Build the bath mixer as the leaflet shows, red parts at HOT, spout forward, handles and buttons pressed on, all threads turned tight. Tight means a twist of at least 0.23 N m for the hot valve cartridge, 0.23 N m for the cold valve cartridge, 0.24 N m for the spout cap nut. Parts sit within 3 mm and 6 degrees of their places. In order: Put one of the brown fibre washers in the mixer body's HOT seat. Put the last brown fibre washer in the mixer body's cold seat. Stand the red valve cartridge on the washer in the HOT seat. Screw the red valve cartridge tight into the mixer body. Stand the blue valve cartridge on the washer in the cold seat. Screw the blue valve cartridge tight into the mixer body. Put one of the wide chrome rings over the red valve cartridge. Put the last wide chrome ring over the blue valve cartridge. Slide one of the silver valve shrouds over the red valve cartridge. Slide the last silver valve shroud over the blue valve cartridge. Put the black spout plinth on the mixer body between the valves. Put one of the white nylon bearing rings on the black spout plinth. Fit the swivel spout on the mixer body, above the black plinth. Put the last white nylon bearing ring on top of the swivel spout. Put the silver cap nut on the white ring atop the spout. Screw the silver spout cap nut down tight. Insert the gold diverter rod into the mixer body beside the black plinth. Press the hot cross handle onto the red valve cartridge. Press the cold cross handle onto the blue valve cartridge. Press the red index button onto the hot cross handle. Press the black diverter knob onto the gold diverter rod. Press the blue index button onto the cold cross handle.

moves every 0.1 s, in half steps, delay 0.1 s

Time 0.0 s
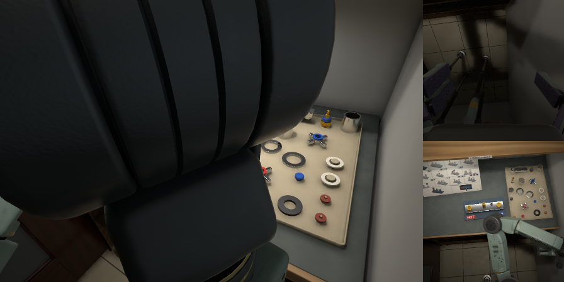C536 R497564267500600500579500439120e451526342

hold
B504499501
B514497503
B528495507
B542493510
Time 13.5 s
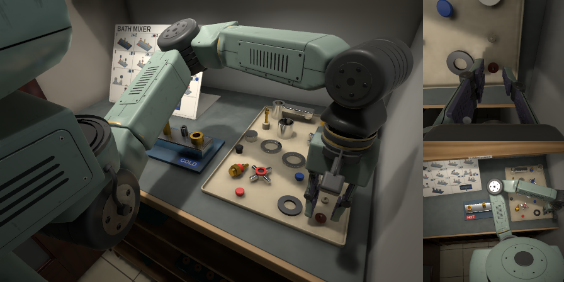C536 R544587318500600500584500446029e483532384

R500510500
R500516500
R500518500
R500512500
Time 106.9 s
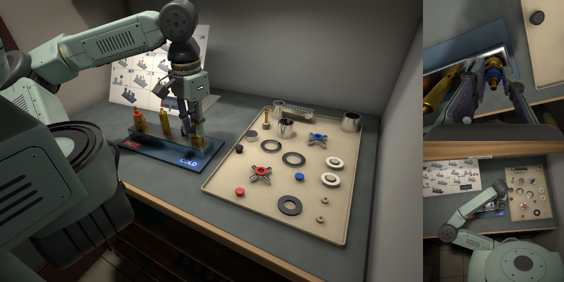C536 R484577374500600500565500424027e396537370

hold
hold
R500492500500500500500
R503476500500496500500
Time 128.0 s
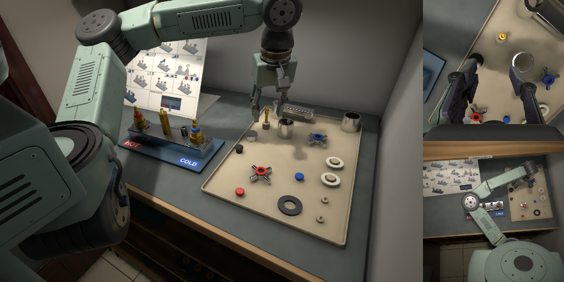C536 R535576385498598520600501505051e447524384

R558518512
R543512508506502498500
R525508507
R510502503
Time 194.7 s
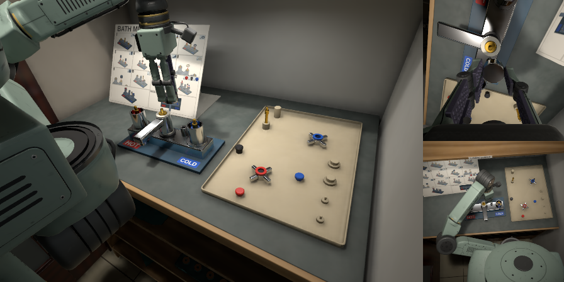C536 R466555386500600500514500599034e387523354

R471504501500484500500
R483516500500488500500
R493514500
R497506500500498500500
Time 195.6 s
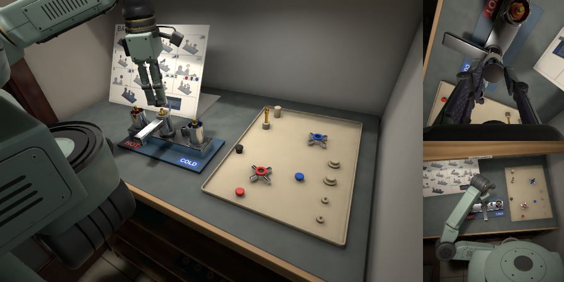C536 R462559386500600500505500600034e383526351

R500512500
R500508500
R500508500
R500512500
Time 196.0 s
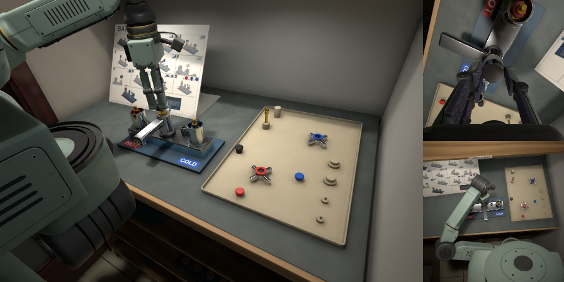C536 R462561386500600501505499600034e383527351

R500516500
R500514500
R500510500
hold
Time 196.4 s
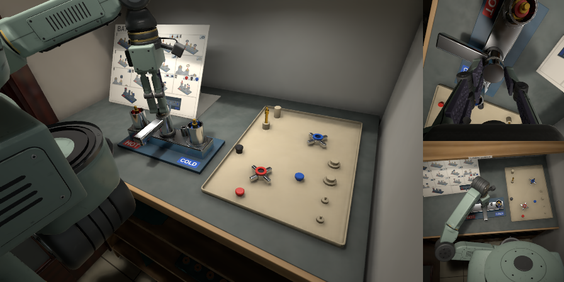C536 R462563386500600500505500600034e382528352

hold
R501504502500540500500
R501504502500580500500e501516512
R501504502500598500500e499498498
R501504502500602500500e500500500
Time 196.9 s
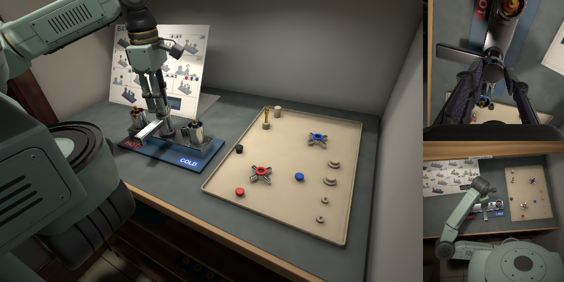C536 R462563386500600500540500592034e382529353

R501504502500602500500e500500500
R501504502500600500500e500506503
R501504502500602500500e500504503
R501504502500602500500e500496497
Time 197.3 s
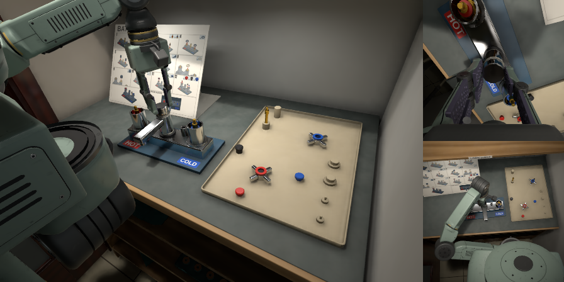C536 R462563386500600500591500542034e382530353

R501504502500602500500e500500500
R501504502500600500500e500504503
R501504502500602500500e500502503
R501504502500602500500e500510507
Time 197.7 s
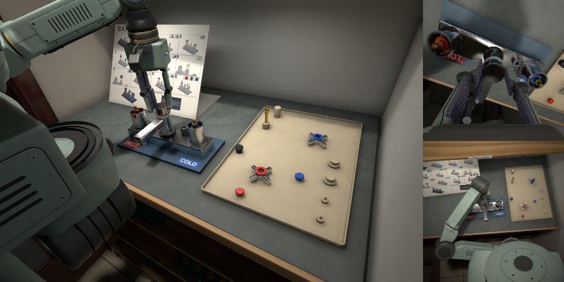C536 R462563386500600500595500470034e382530353

R501504502500600500500e502530520
R501504502500596500500e502532520
R501504502500560500500
R501504502500522500500e498504501
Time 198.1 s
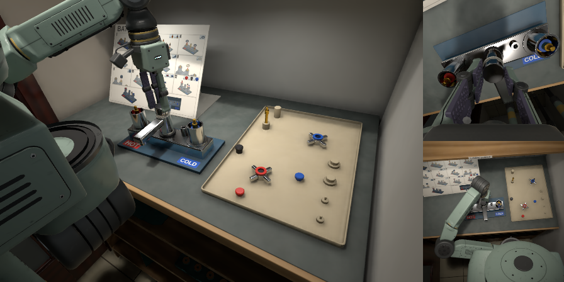C536 R462563386500600500555500417034e383534357

hold
hold
R501502502500502500510
R501500502500494500508
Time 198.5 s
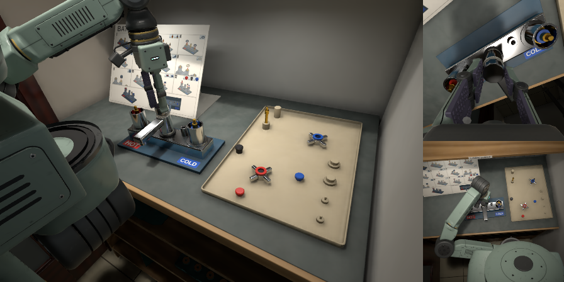C536 R462563386500600500552500414034e383534356

R500500500500454500500
R499500498500412500500e494452465
R500500500500394500500
R500500500500388500500e499466474
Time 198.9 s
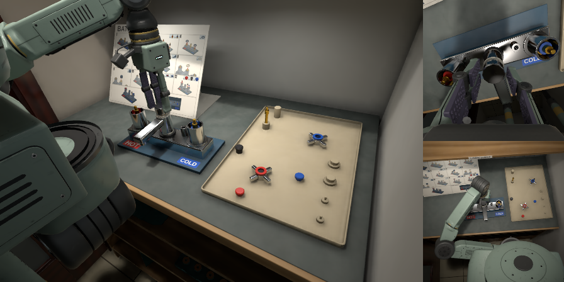C536 R462564386500600499582500443042e383526351

R500498500502388499500e499492491
R500500500502388499500e499502498
R500500500500390500500e498502501
R500500500500390500500e500500500
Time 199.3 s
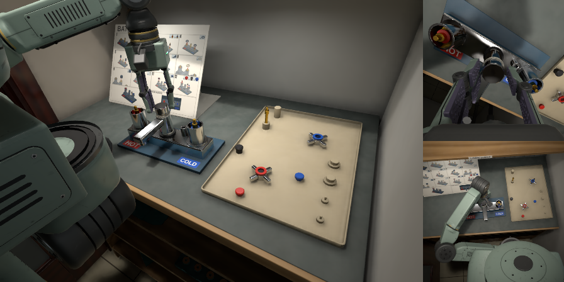C536 R462564386500600500598500521042e382525350

R500500500500386500500e500500500
R500500500500386500500e500502500
R500500500500386500500e500496497
R500500500500388500500e500500500
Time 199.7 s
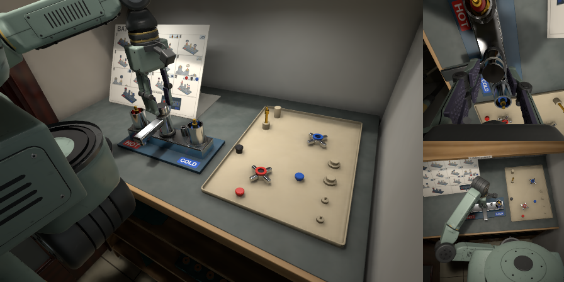C536 R462564386500600500551500586042e382525349

R500500500500386500500e500504503
R500500500500388500500e500500500
R500500500500388500500e501500502
R500500500500386500500e500502503
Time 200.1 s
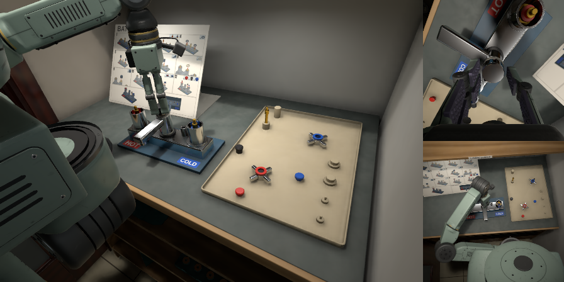C536 R462564386500600500472500596042e382525350

R500500500500386500500e501502502
R500500500500388500500e500496497
R500500500500386500500e500496497
R500500500500388500500e501500502
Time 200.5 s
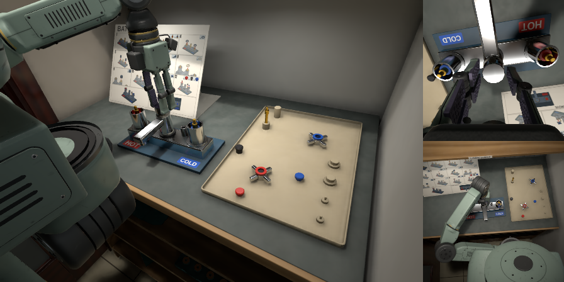C536 R462563386500600500410500544042e382524349

R500500500501388502500e501504504
R500500500501388502500e501500502
R500500500500390500500e502498499
R500500500500388500500e498502501
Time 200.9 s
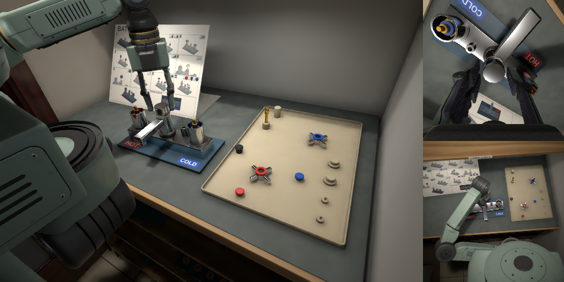C536 R462564386499600500406499465042e383524350

R500500500500386500500e500504503
R500500500500388500500e499498498
R500500500500388500500e499496496
R500500500500394500500e499494496
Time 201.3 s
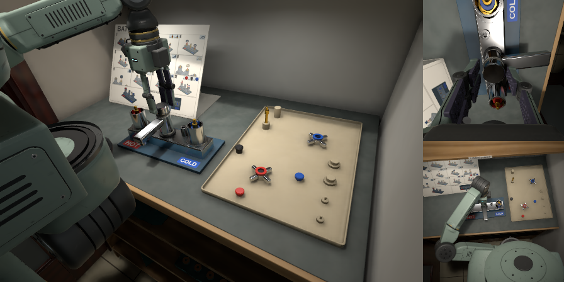C536 R462563386500600500462500408042e383524349

R500500500500432500500
R500500500500474500500
hold
hold
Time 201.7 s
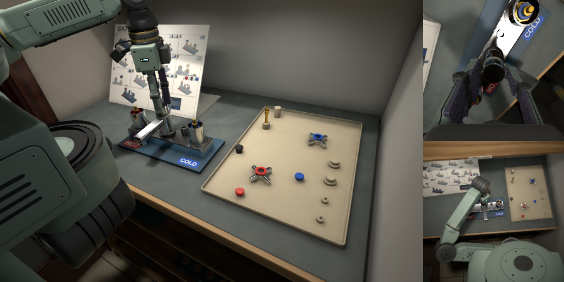C536 R462564386500600500502500400042e383523349

R500500500500500500484
hold
hold
hold
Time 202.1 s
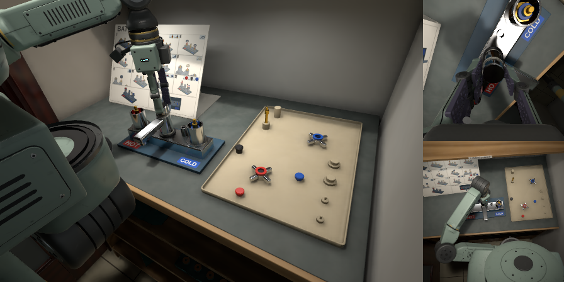C536 R462564386500600500502500400035e383523349

hold
hold
hold
hold
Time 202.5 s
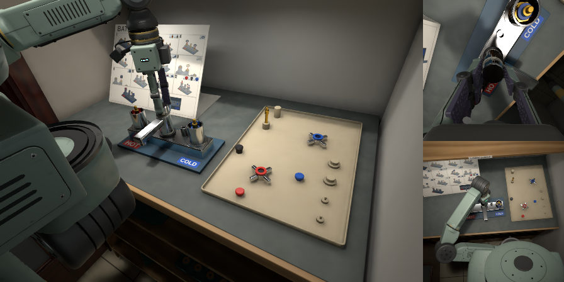C536 R462564386500600499502499400034e383523349

R500500503500508500500
R500500503500546500500e499532523
R500500503500586500500e499536526
R500500503500608500500e500528520
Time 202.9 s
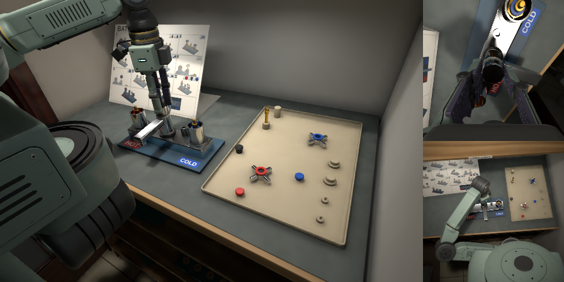C536 R462564386500600499471499404034e383527352

R501500502502612499500e500512507
R500500503500614500500e500500500
R500500503500614500500e499508506
R500500503500614500500e499508506
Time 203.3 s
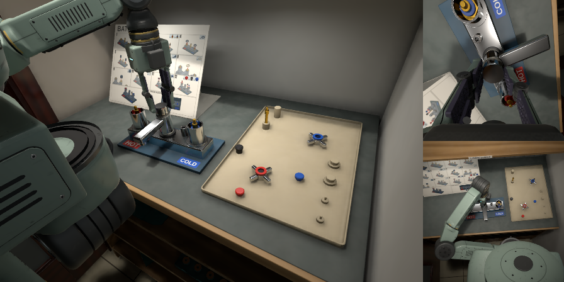C536 R462564386499600500410499456034e383529353

R501500502500612500500e500500500
R501500502499614498500e499502498
R501500502499614498500e500502500
R501500502500612500500e499498498
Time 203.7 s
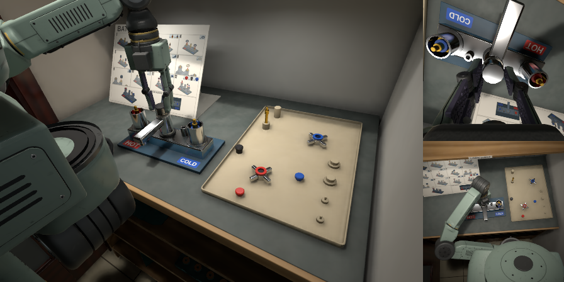C536 R462564386499600500407499536034e383530353

R501500502500612497500e499496496
R501500502500614497500e499502498
R501500502499614498500e501502502
R503500500499612498500e499498498
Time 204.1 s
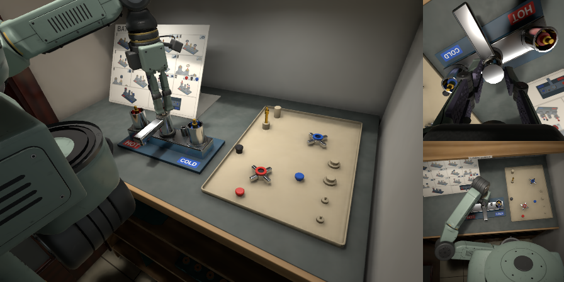C536 R462564386499600501462499592034e382529353

R503500500499614498500e497508502
R503500500499614498500e500512507
R503500500499612498500e501504502
R503500500499612498500e500496497
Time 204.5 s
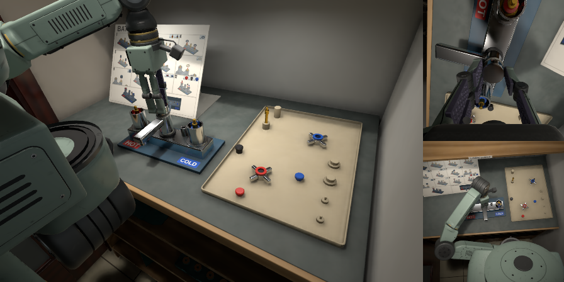C536 R462564386500600501542499591034e382530353

R502500499498612501500e500498500
R500500500498610501500e500502503
R500500500498614501500e500498500
R500500500498612501500e502494499
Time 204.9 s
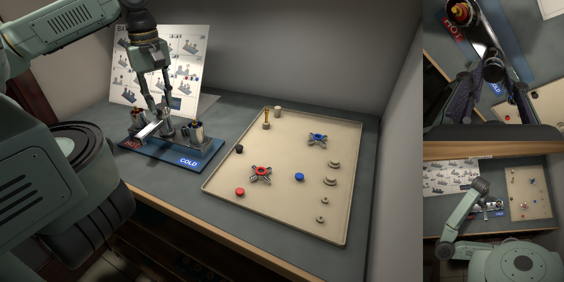C536 R462564386501600500595499532034e382530353

R500500500498612501500e503496500
R500500500498612501500e502500503
R500500500500610500500e502502503
R500500500500612500500e503512510
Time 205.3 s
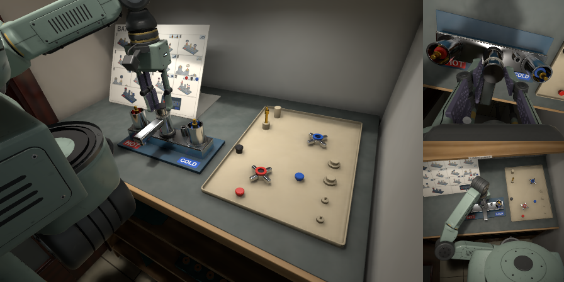C536 R462564386501600499588499452034e382530353

R500500500501604502500
R500500500500568500500
Re502508506
hold
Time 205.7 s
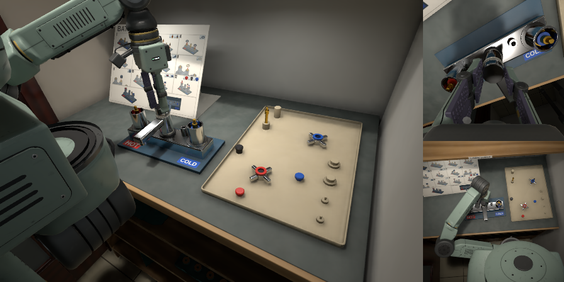C536 R462564386500600499554499416034e383535357

hold
R498500501500500500510
R498500501500500500508
hold
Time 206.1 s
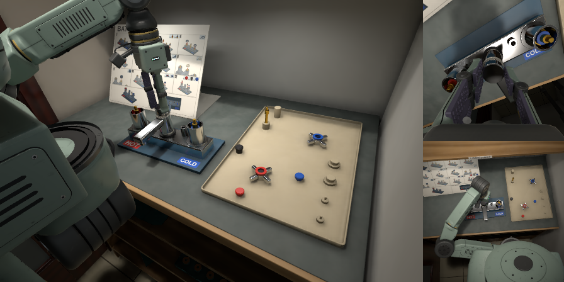C536 R462564386500600499554499416038e383535356

hold
R502500499500492500500
R502500499500454500500
R500500500501414502500e495450466
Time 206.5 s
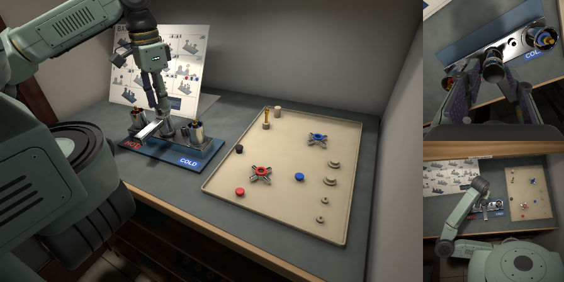C536 R462564386500600499565499424042e383533355

R500500500501392502500
R500500500500388500500e499464474
R500500500502388499500e496494491
R500500500502386499500e498500497
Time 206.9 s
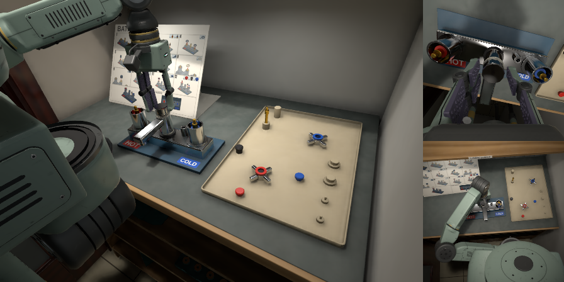C536 R462564386500600500600500494042e382525350

R500500500500390500500e499498498
R500500500500386500500e500500500
R501500502500386500500e500504503
R500500500500386500500e500502500
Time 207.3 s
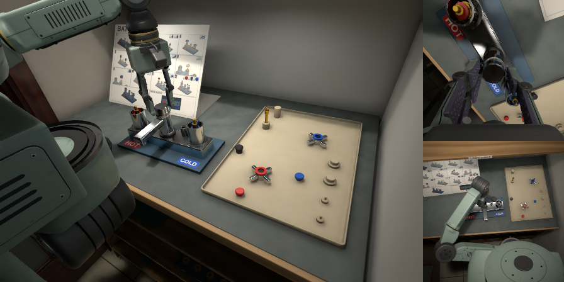C536 R462564386500600500572500570042e382525350

R500500500500390500500e499500498
R500500500500390500500e498504501
R500500500500388500500e500504503
R500500500500386500500e500500500
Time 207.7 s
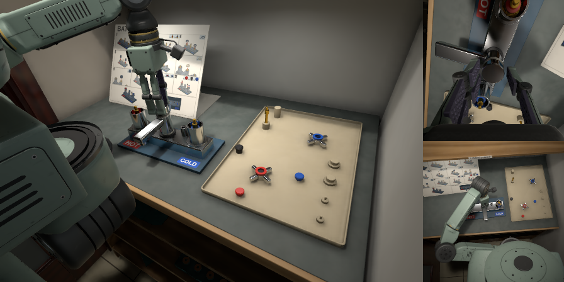C536 R462564386500600500499500600042e382525350

R500500500500388500500e499498498
R500500500500388500500e500502503
R500500500501388502500e501504504
R500500500501388502500e500498500
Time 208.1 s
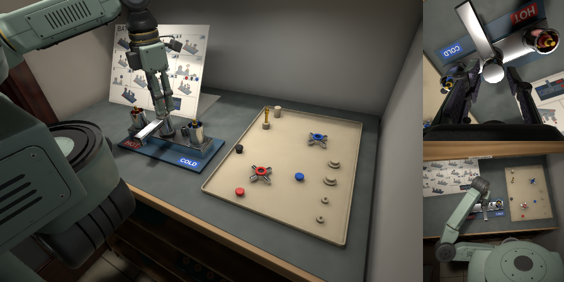C536 R462564386500600500426500567042e382525350

R500500500500388500500e500496497
R500500500500386500500e502496499
R500500500500388500500e500500500
R500500500500388500500e500500500
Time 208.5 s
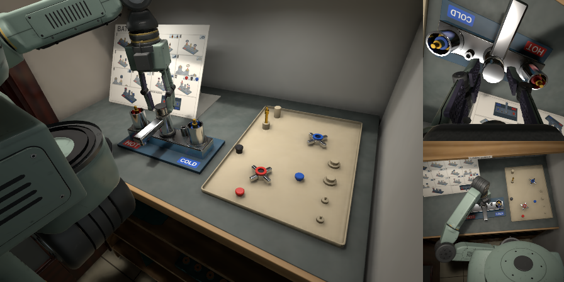C536 R462564386499600500400499491042e383525350

R500500500500390500500e500500500
R500500500500388500500e500502500
R500500500500388500500e500502500
R500500500500388500500e500504503
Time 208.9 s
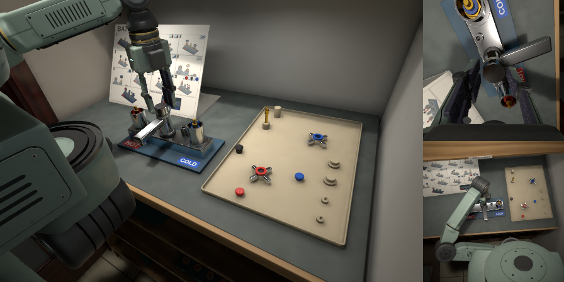C536 R462564386500600500439500421042e383525350

R500500500500388500500e501500502
R500500500500394500500e500500500
R500500500500434500500
R500500500500476500500
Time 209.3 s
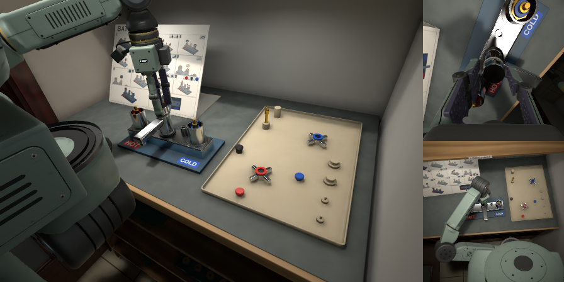C536 R462564386500600500503500400042e382524349

hold
hold
R500500500500500500484
hold
hold
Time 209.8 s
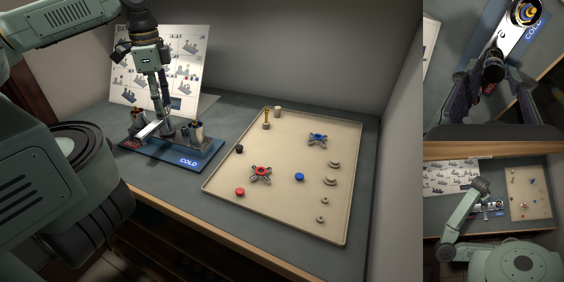C536 R462564386500600500505500400038e382524349

hold
hold
hold
hold
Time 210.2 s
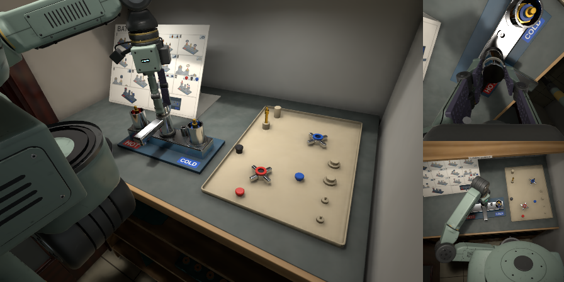C536 R462564386500600499505499400034e382524349

hold
R500500500500508500490
R500500500500546500500
R500500500500588500500e501524519
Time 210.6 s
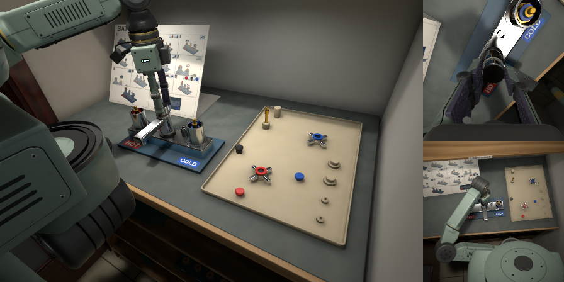C536 R462564386500600499499499400034e382526351

R500500500500608500500
R501500502500612500500e499518513
R500500503500614500500e501500502
R500500503500612500500e499498498
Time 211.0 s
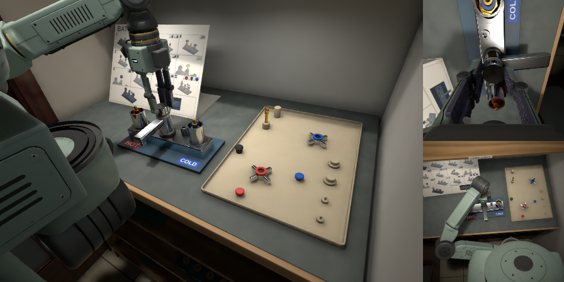C536 R462564386500600499430499429034e383530353

R500500503500614500500e500500500
R501500502500614500500e496496495
R501500502500614500500e499494496
R501500502500612500500e499498498
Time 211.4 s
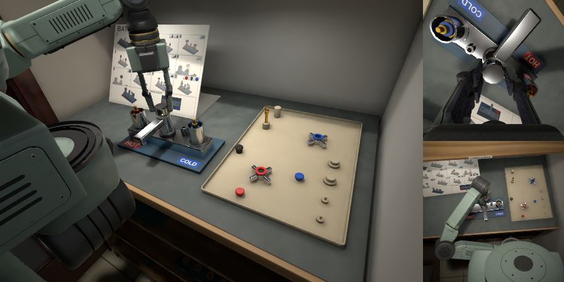C536 R462564386499600500400499505034e383529353

R501500502500610500500e497502500
R501500502500612500500e499494496
R501500502500612500500e500506503
R501500502499612498500e502508506
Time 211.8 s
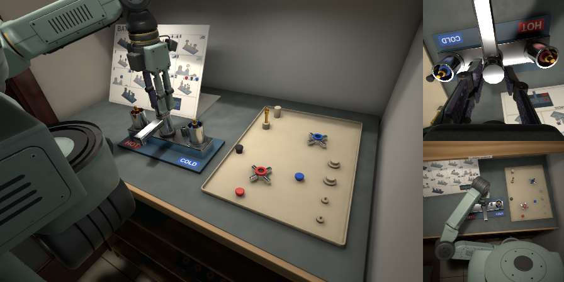C536 R462564386499600500435499576034e382530353

R501500502499612498500e500500500
R501500502500612500500e499494496
R501500502500612500500e500500500
R503500500499612498500e501502502
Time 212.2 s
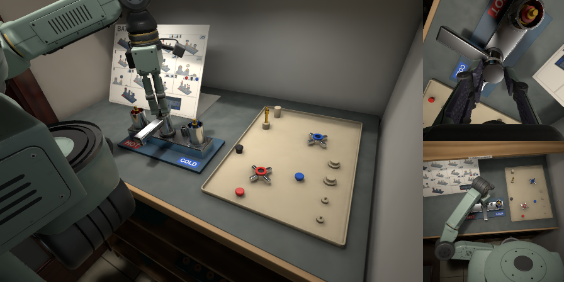C536 R462564386500600501512499599034e382530353

R503500500499612498500e500496497
R503500500500612500500e500494497
R503500500498614501500e500496500
R501500502498612501500e501498502
